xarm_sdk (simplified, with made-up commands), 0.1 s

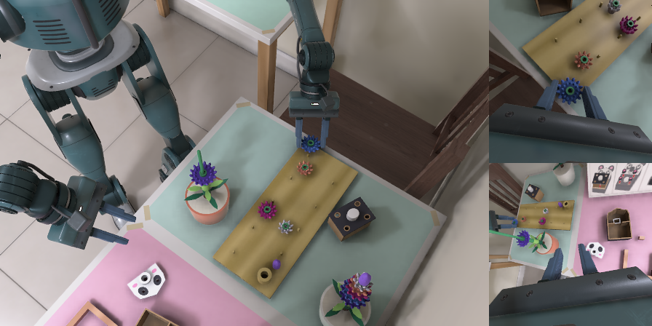R 549 -142 225, 34 50 -79, 63 -75 -21, 30. L 515 329 36, 43 -31 -85, -58 -82 0, 47. Camera 942 -131 1041, -41 26 -88, 56 83 -2
right.set_servo_cartesian([549.4, -141.6, 225.4, -165.3, -35.0, 31.3])
right.set_gripper_position(235)
left.set_servo_cartesian([515.4, 329.3, 36.2, 179.9, -32.2, -35.2])
left.set_gripper_position(360)

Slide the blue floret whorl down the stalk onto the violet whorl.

right.set_servo_cartesian([549.2, -141.7, 225.5, -165.3, -35.0, 31.2])
left.set_servo_cartesian([516.1, 327.4, 61.2, 180.0, -32.3, -35.2])
left.set_gripper_position(345)
